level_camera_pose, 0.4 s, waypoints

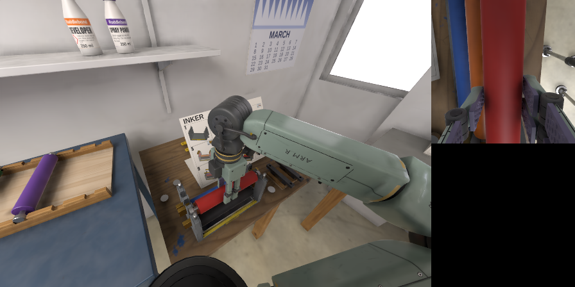R 30 384 248, 0 100 0, 52 0 -86, 39. Base. Head -15 39. Camera 1355, 0 64 77, 100 0 0
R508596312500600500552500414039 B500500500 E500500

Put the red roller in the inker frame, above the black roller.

R508603312500600500552500415029 B501499500
